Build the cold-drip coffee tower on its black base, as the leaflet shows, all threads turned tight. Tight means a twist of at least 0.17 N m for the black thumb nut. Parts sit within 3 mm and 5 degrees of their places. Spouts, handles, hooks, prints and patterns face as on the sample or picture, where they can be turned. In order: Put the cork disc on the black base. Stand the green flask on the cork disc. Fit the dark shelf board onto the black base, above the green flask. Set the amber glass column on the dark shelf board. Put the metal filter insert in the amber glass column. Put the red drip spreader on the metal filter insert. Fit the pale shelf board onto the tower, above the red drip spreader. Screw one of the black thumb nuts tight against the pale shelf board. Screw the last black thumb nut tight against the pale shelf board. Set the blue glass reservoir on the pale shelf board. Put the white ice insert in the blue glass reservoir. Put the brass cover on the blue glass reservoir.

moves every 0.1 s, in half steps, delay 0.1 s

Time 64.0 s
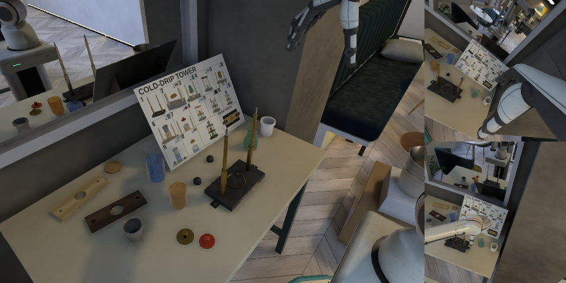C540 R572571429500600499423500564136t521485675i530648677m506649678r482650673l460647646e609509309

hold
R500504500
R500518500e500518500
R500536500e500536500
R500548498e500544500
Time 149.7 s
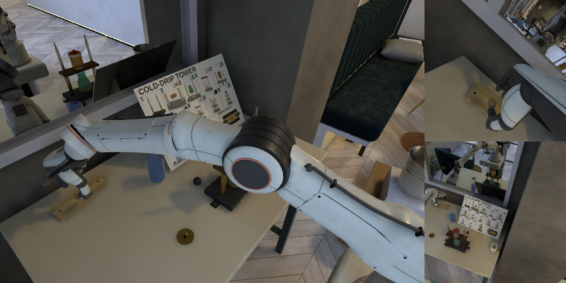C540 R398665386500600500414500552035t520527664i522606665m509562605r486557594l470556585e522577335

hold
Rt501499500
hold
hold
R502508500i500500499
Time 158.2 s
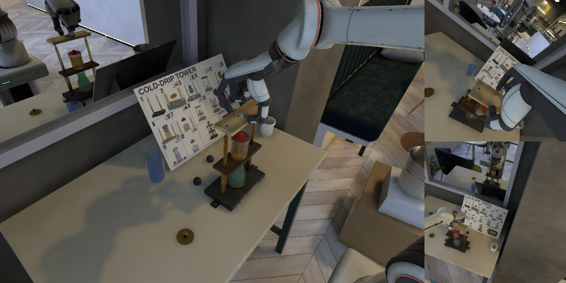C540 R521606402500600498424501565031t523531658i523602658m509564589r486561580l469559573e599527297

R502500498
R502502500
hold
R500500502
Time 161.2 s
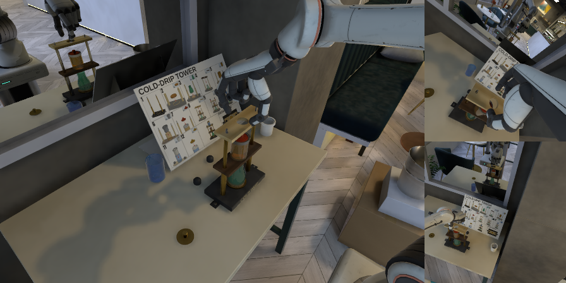C540 R521605402500600498424501565038t521526666i521608668m509563601r486556590l470556581e599527297

Rm500499503l500500502
Rr500500502
hold
Rt501496503i501505504m499500506
R500498500t503485508i504519510m498507532
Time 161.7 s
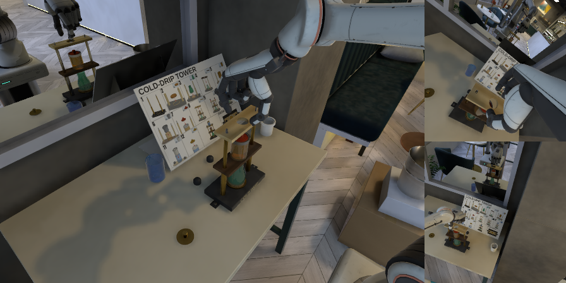C540 R521604402500600498424501565038t521525667i521608668m509561606r486557594l469555584e599527297

Rt500473509i507529509m498540561
Rt498470505i507531503m500575560
Rt496477500i508519499m501568533
Rt500487499i506508499m502544508
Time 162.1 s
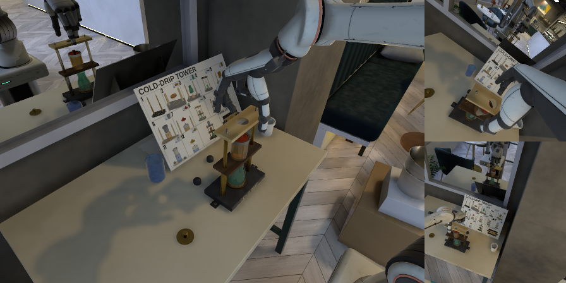C540 R521604402500600498424501565118t521493676i529645678m507619676r486557594l469555584e599527297

Rm501519500
hold
R498498500t500503501i500498501m500497500
R482492498500504500500t500508501i500494500m500489499
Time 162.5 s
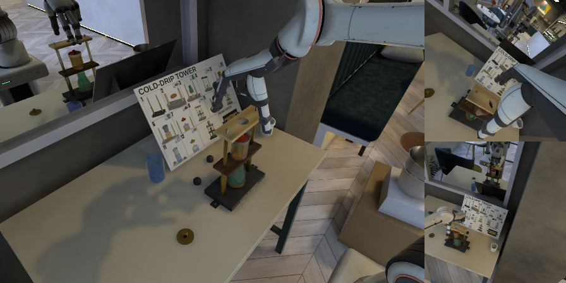C540 R521604402500600498424501565136t522485675i533647678m509648678r486557594l469555584e599527297

R464486496500510500500t500513501i500488500m500489499
R452482497502514500500t500513501i500489500m500489500
R446478496502516498500t500511500i500489500m500487501
R444476498502518498500t500511500i500488500m500488500
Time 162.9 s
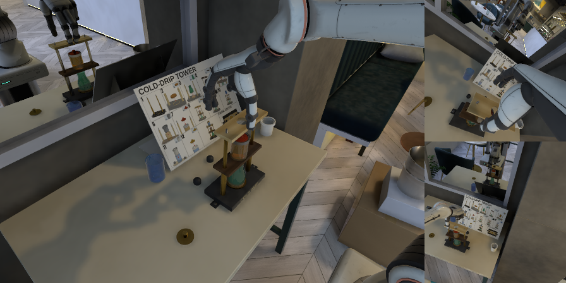C540 R512601402500600498429502571112t521499677i533633678m508633678r486557594l469555584e599527299

R444476500502520500500t500511500i500489500m500488500
R445480502500520500500t500511500i500489500m500488500
R447484504500520500500t500510500i500489500m500488500
R449498507502520500500t500509500i500489500m501488500
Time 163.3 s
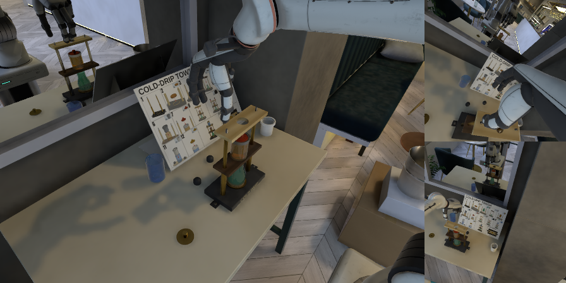C540 R500597402502600498441502581082t521514677i533618678m508616678r486557594l469555584e595526304

R453512509502520502500t500510500i500488500m501488500
R465530508502520500500t500510500i500488500m500488500
R477542508502520500500t500510500i500488500m500488500
R485548504502520500500t500510500i500494500m500495500
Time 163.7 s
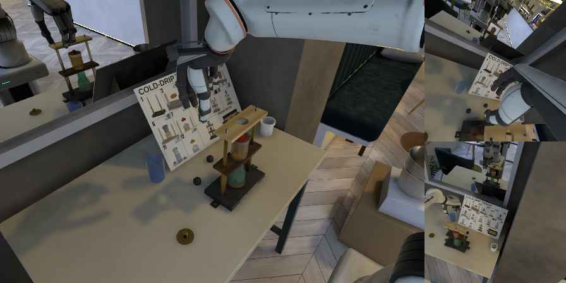C540 R491601404502600499455502589054t521526677i533602678m509600678r486557594l469555584e588527310

R491550505500520500500t500511500i500494500m500496500
R496552504502520500500t500502499m500497499r500500499
R498554504502520500500t500508498i500492499m500494498r500501497l501500498
R498554502502520500500t499500500i500499500m499500500r499500500l501500500
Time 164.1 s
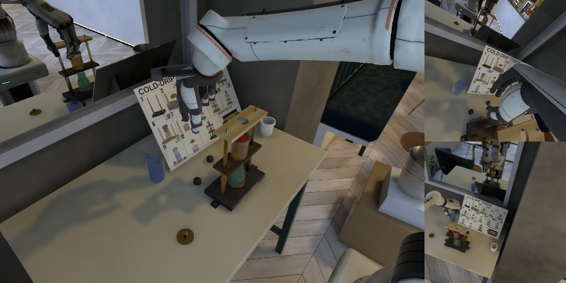C540 R489613405502600499470501595037t522535676i533594678m509594677r486557593l469555584e583528313

R498554502500520498500t500508499i500497499m500498500r500500499l500500499
R500556500500520498500t500499501i500503500m500502501r500500502l500500502
R500560500502520498500t500500501l500500501
R500558500502518500500t500498501
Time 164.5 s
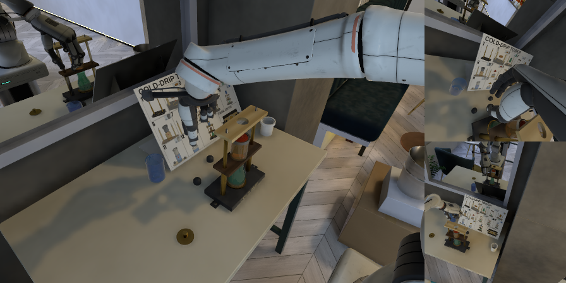C540 R488625406503600499485501599032t521540676i533593678m509593678r486557593l470555584e577529316

R500558500500518500500m500501500
R500560500500516500500
R500560500502514498500
R502558500
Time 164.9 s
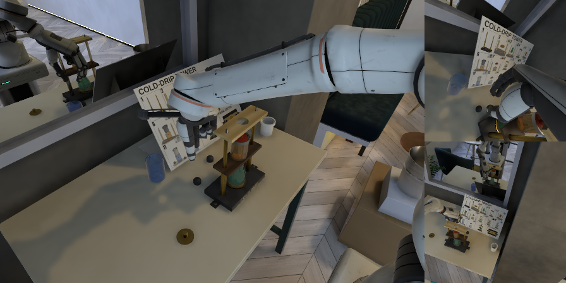C540 R488639406503600500498500600034t521539677i533594678m509594678r486557594l470555585e571532320

R502556498500502500500
R502556498
R504556500
R504554500
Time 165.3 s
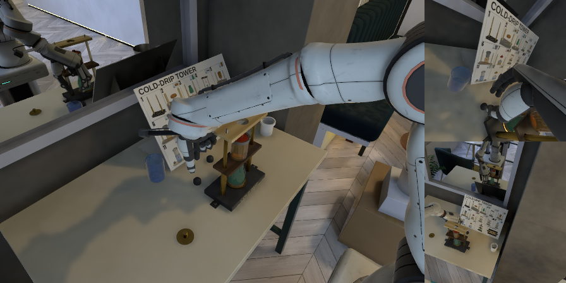C540 R488652406504600500500500600034t521539677i533594678m509594678r486557594l470555585e565534323

R502546500
R502528498
R502512498
hold
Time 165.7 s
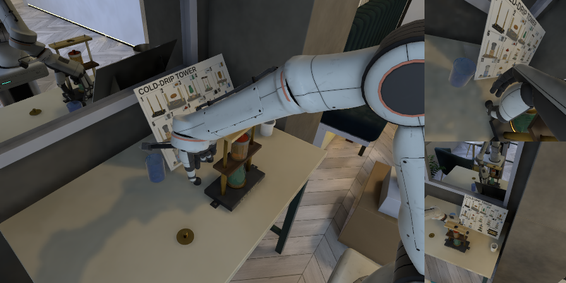C540 R488661406504600500500500600034t521539677i533594678m509594678r486557594l470555585e561537326

hold
R502498500
hold
R502500500
R508510501
R514522500
R516532500
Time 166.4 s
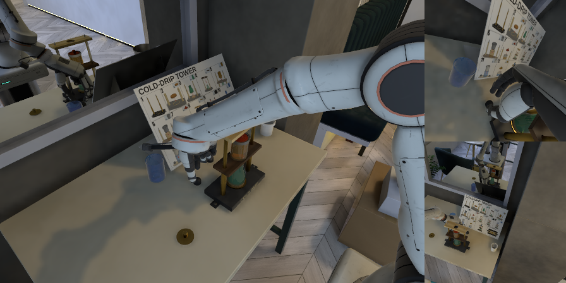C540 R488662406504600500500500600034t521539677i533594678m509594678r486557594l470555585e561537327

R514534500
R508528501
R504520500t500504500i500498500m500498500
R502510498t500509500i500493500m500492500
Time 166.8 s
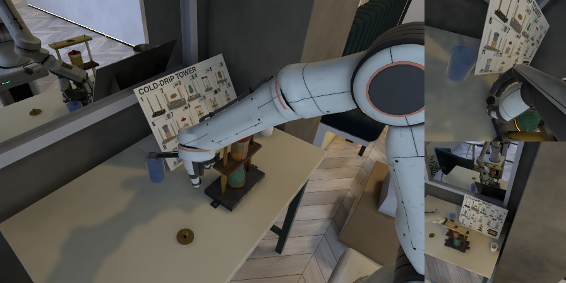C540 R491669406504600500500500600034t521539677i533594678m509594678r486557594l470555585e559538328

R502504498t500506500i500489500m500489500
Rt500505500i500496500m500495500
Rt500500499i500495500m500501500
Rt500505498i500500499m500499499r500500499
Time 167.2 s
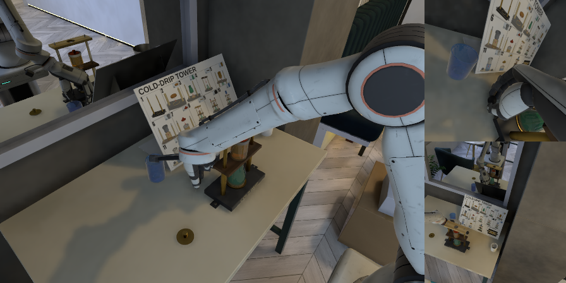C540 R491670407503600500500500600020t521545677i533586678m509586678r486557594l470555585e558539329

Rt501508498i500498499m500496498r500500496l501501497
Rl501501496
Rr500500496l501501496
Ri499497499r500500496l501501496
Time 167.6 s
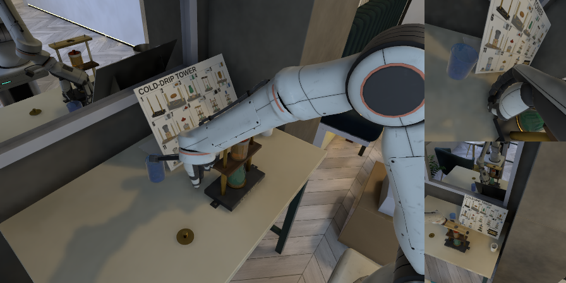C540 R491671406504600500500500600019t522547676i534586678m509587678r486557591l470556582e558539329

Rr500500496
R502496500r500501496l500501497
R500482500r500501496l500501497
R494466503500496500500
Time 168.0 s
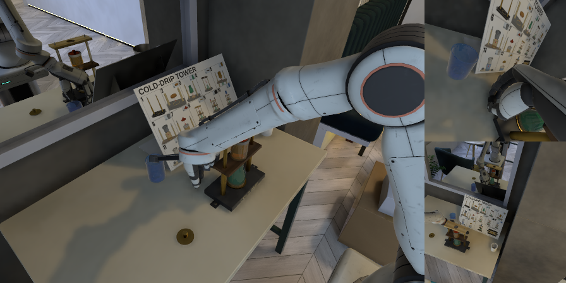C540 R491670406504600500500500600019t522547676i533586678m509587678r486558586l470558577e558539329

R474448513500486500500t500507498r499501496l500501497
R459438526500474500500
R457426527500466500500r500501497l500501498
R463420522500464502500t500507498i500496499m500496499r500502498
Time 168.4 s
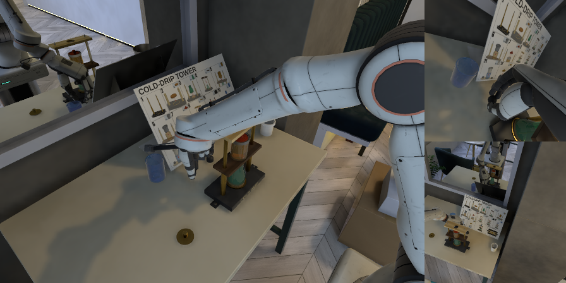C540 R485661409504600500489500599018t522547676i533586678m509587678r486559581l469559574e561537328

R474414515500462502500t500508498m500495499l500500499
R485416508500462502500t500509498i499496499r499502499
R494416503500462502500m499495498
R504420498500462502500
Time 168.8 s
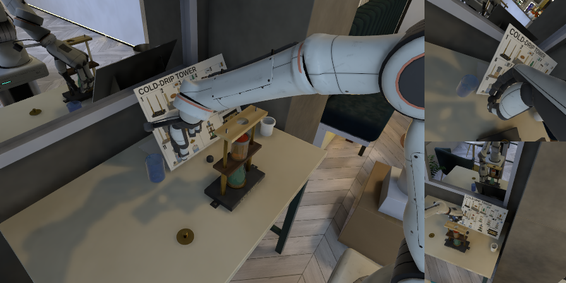C540 R479643413504600501462500592018t522547676i534586678m509587678r486560579l469559572e567534326

R513422493500462502500
R517422488500462502500
R524426484498464502500
R530430481498464500500
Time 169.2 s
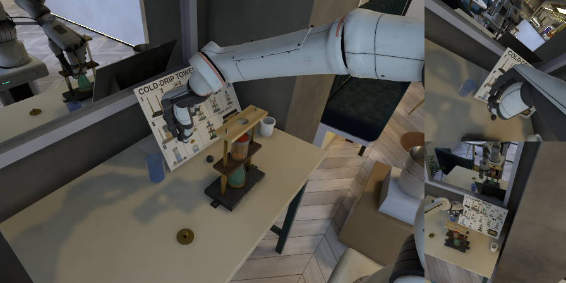C540 R480626412503600503437500578018t522547676i533586678m508586678r485561579l469559572e576531321

R537436478498462500500
R543438473498462500500
R548440469498462500500
R552444467496462500500
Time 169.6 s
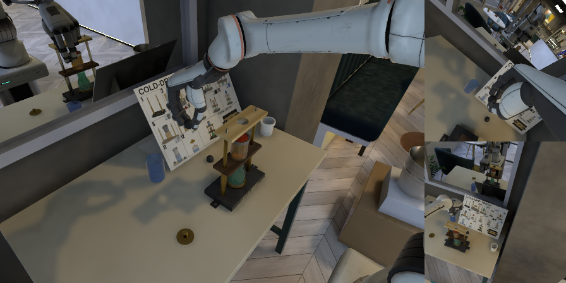C540 R487612407502600504417500556018t522547676i533586678m508586678r485561579l469559572e584528316

R558448464496464500500
R565452461496464500500
R571458455496464500500
R571472455496466498500
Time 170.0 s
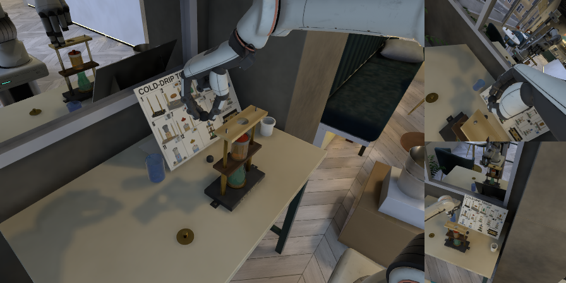C540 R499600400500600504405499530018t522547676i533586678m508586678r485561579l469559572e592527308

R558494462496472498500
R541512472496482498500
R524518486494492497500
R509512495
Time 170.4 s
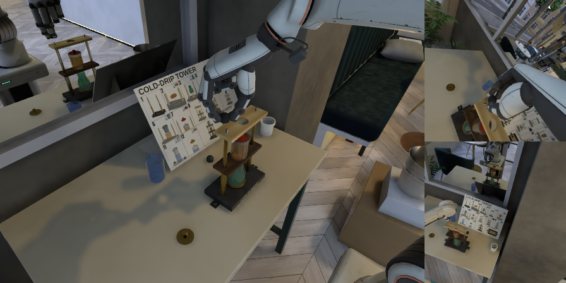C540 R511597392499600505401499510018t522547676i533586678m508586678r485561579l469559572e596526302

hold
R502500498498500498500
hold
hold
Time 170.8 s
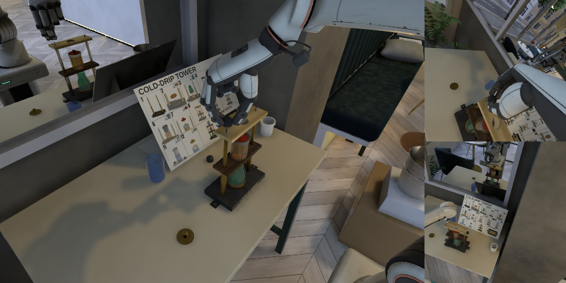C540 R512599391500600503400500509018t522547676i533586678m508586678r485561579l469559572e596526302

hold
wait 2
Rt499508498
hold
R500500500
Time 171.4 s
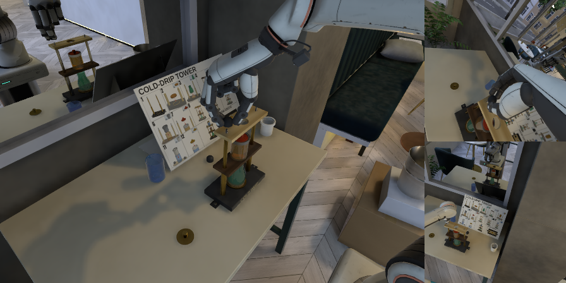C540 R512599391500600502400500509018t521547677i533586678m508586678r485561579l469559572e596526302

R500506500
R500514500
R500518500
R500518500
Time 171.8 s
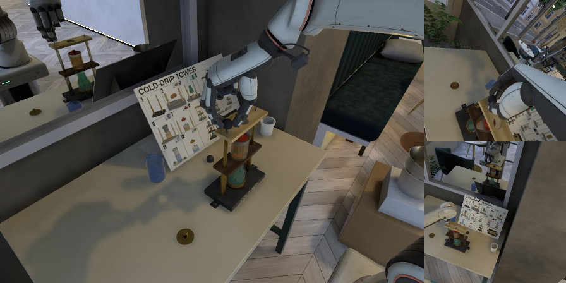C540 R512601391500600502400500509018t521547677i533586678m508586678r485561579l469559572e596526303

R502516498
R502512498
R502506500500512500500
R500502500500526500500
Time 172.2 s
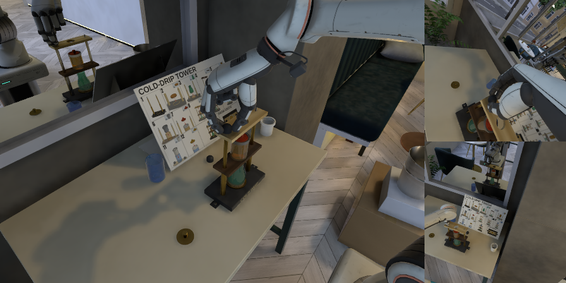C540 R512604391500600502400500510018t521547677i533586678m508586678r485561579l469559572e596526303

R500500500502532500500
R500500500502532500500
R500500500502532500500
R500500500502530500500
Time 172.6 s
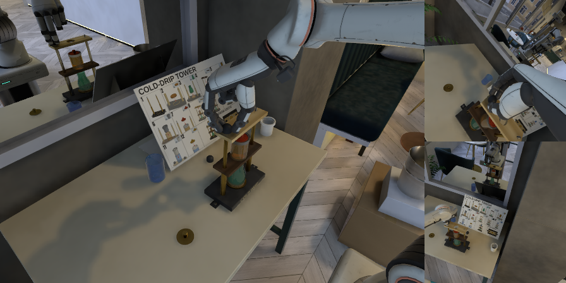C540 R512604391501600502406500533018t521547677i533586678m508586678r485561579l469559572e599527298

R502500500500530500500
R502500500500532500500
R500502500500532500500
R500500498502530500500
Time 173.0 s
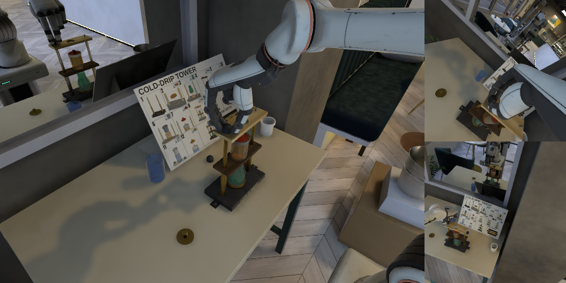C540 R512604391502600502416500555018t521547677i533586678m508586678r485561579l469559572e602527294

R502500500502520500500
hold
hold
R500500504t501507498
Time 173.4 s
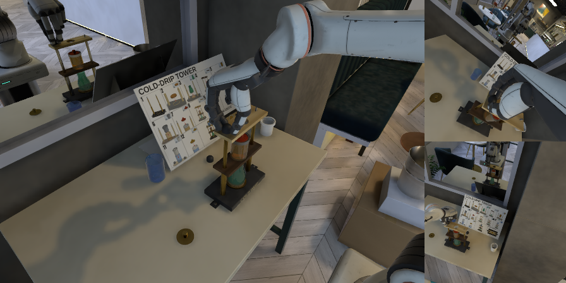C540 R512604391502600502424500565018t521547677i533586678m508586678r485561579l469559572e604527293

R497500506t500503499i500499499m500498499
R497500512498500500500t499500500i500501500m500501500
R494500515498500502500t499500500i500502501m500502501
R492498517498500504500t500501500i500503501m500504501
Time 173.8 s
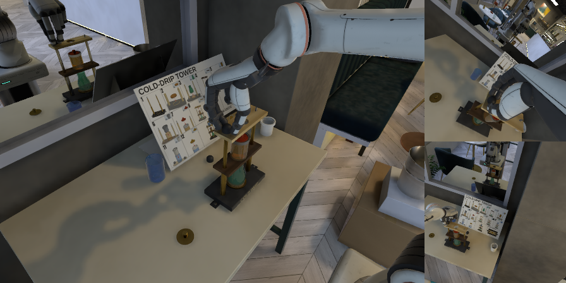C540 R511604392502600501424501564022t521542677i533586677m508586677r485561579l469559572e603527294

R490498515498500504500t500502499i500503500m500504500
R480500500t501502499i500505500m500505500r500499501l500499501
R467500486t501502498i500506500m500506500r500498506l501498505
R459500491500500502500t503506498r500498505l501498504
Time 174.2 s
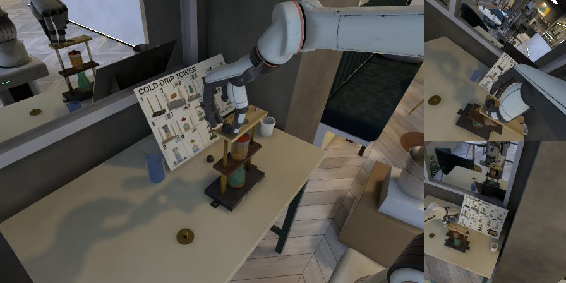C540 R509604393501600500424501564038t518532678i533591678m508592678r486560580l468559573e601527296

R459500510t504510497i500503500r500498509l501498507
R471498529t501512497l501500505
R487496541t498511498r500499506l500500504
R510498539t496505499l501500502
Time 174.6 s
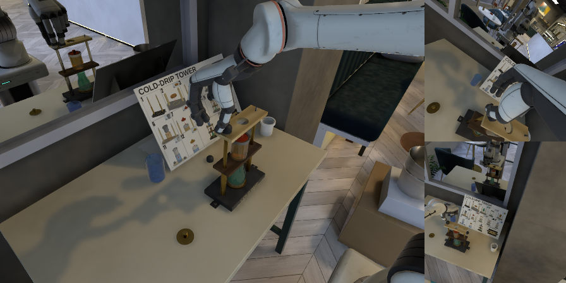C540 R501604396500600499424501565034t526540675i533595678m508595678r486557590l469557581e598526301

R527498531t496501500r500500503l501500502
R537498512t498496501l501500502
R539498492t499495502l500499502
R531500473t500493502
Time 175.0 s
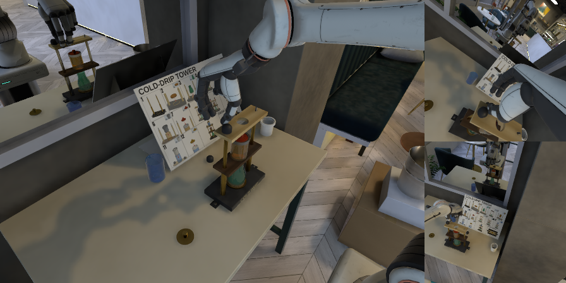C540 R507604401500600500423500564029t521545675i533595678m508595678r486557593l470556584e596526302

R516500462t501492502
R495500457t504492502l501500500
R474500463t508495501
R460500482t509501501
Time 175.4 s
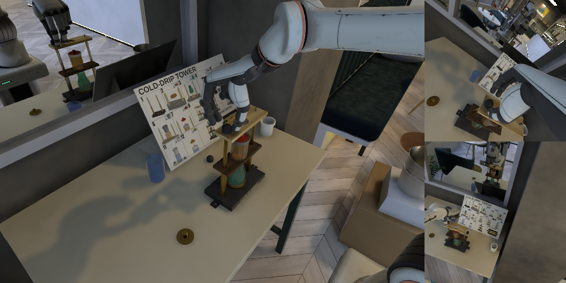C540 R509604394499600500423500564042t516531677i533595678m508595678r486557594l470556584e601527296

R458498501t507506500
R467498523t503508499
R482498536t499509498
R504500539t497507498
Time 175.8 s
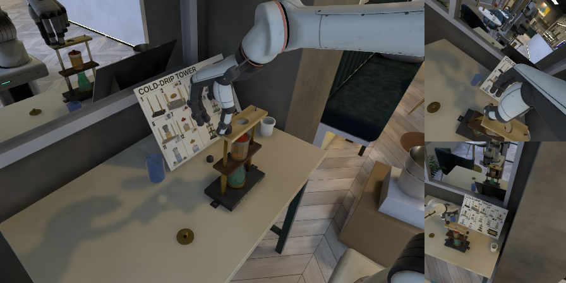C540 R501604395500600499424501565039t528535678i533595678m508595678r486557594l470556584e598527300

R522500535t494504499
R536498518t493500500
R542500499t493497501
R537500478t495493501
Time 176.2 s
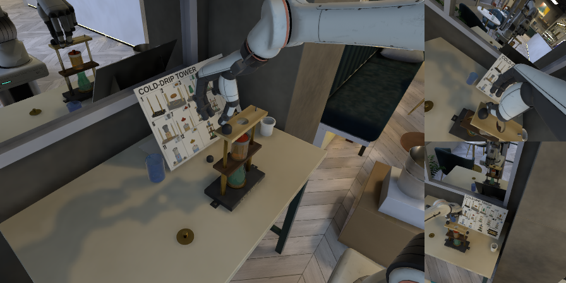C540 R506604401500600499424500565028t522546675i533595678m508595678r486557594l470556584e596526302

R522498464t498491502
R498500460t501491502
R480500460t505493502
R465502474t508498501
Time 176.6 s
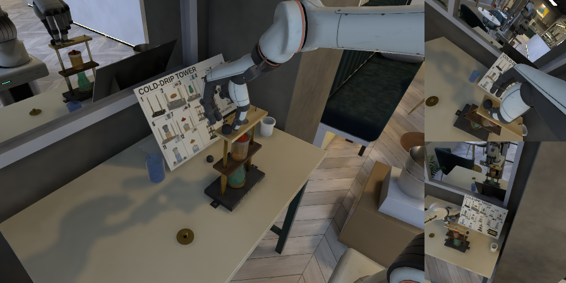C540 R509604395499600500423500564040t513533677i533595678m508595678r486557594l470556584e601527297

R456500497t509504500
R462500520t506508499
R478498534t502511498
R500498540t498511498
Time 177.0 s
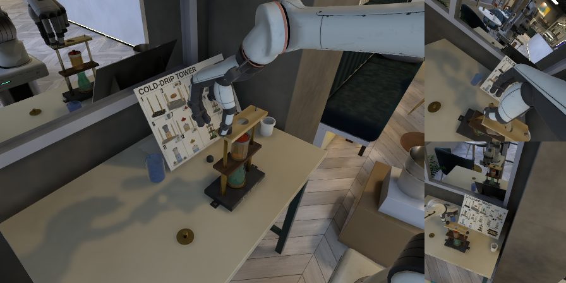C540 R502604395500600499424501565041t527533678i533595678m508595678r486557594l470556584e598527300

R518498538t495507499
R534498524t492503500
R540498504t494499500
R536498482t495495501
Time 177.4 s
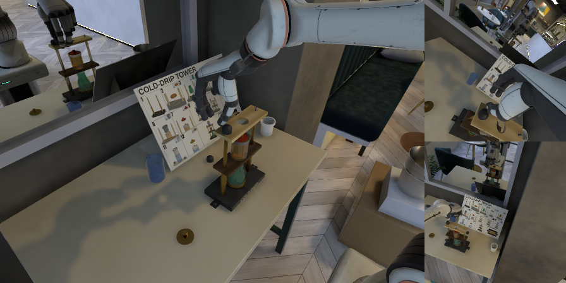C540 R506604401500600499424500565028t523546675i533595678m508595678r486557594l470556584e596526303

R526498467t497493501
R507500458t500491502
R490502459t504491502
R499502468t508494501
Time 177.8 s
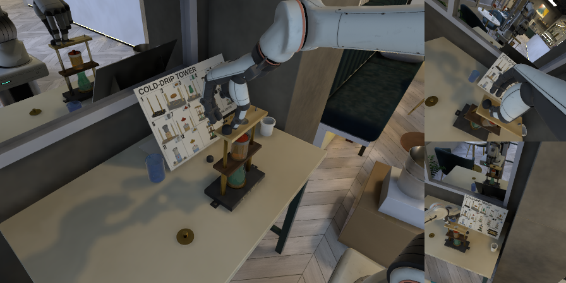C540 R510604395499600500423499564036t513537676i533595678m508595678r486557594l470556584e601527297

R516504480t510500500
R519500492t505502500
Rt501503500
Rt499503500
